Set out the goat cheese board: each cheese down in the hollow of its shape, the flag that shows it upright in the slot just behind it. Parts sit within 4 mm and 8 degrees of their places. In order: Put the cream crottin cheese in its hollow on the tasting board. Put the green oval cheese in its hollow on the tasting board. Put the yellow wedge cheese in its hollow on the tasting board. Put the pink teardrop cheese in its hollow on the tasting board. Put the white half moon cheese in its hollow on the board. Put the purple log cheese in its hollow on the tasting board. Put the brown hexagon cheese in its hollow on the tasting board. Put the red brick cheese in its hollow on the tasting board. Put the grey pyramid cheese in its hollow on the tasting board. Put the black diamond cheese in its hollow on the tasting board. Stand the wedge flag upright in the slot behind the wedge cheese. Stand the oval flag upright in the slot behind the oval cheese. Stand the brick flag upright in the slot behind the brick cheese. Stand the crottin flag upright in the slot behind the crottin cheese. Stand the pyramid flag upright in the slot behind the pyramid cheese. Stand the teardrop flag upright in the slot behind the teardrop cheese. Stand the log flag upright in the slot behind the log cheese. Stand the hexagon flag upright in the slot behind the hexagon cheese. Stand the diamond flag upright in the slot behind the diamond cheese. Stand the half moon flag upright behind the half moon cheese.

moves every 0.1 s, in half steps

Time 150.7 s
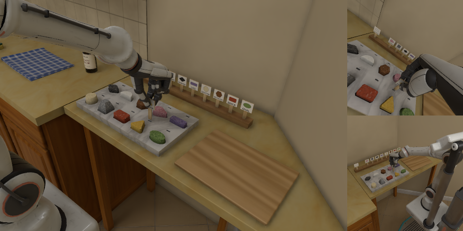C536 R481628443506600508562490578000t521555676i534576678m509577678r485560580l469560572e409529329

R499510496
R500512498
R502512500
R500510500
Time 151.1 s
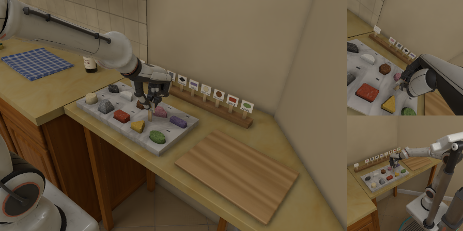C536 R481631443506599509562490578000t521555676i534576678m509577678r485560580l469560572e410529329

R500510498
R500510498t501508498i499496499m500497499r500501499
R501506498t500503499i500499499m500499499
R502504500t500499500i500501500m500501500r500499500
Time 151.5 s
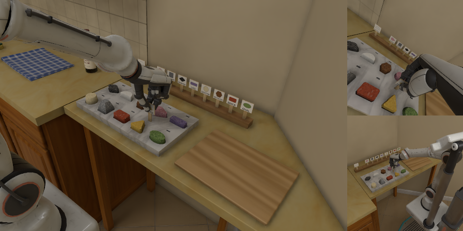C536 R481632443506599509562489578001t521555677i534577678m509577678r486561579l469560572e410528330

Rt500499500m500501500r500499500
Rt500498500i500502500m500502500
R500498498t500498500i500503500m500502500
Rt500495500i500506500m500505500r500500502l500499501
